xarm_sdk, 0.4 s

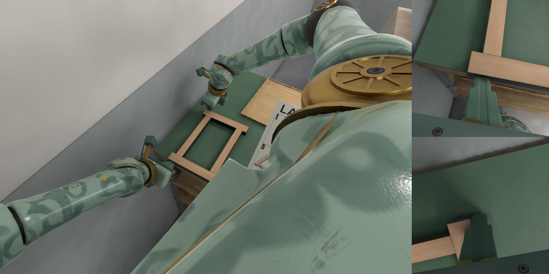R 413 -499 18, 22 0 -98, 12 -99 3, 0. L 366 -226 14, 8 -64 -77, -99 -13 0, 0. Base. Head -52 54. Camera 84 -57 604, 36 -45 -81, -78 -62 0
right.set_servo_cartesian([412.9, -499.1, 17.8, 178.4, -12.6, 7.0])
right.set_gripper_position(0)
left.set_servo_cartesian([366.3, -225.5, 13.7, -180.0, -39.9, -82.7])
left.set_gripper_position(0)
base.move(0.0, 0.0, 0.0)
head.move(-51.5, 54.4)

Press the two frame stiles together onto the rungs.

right.set_servo_cartesian([411.6, -479.4, 17.1, 179.9, -12.5, 7.0])
left.set_servo_cartesian([363.6, -235.2, 16.0, -180.4, -41.1, -82.9])
base.move(0.1, 0.0, 0.0)
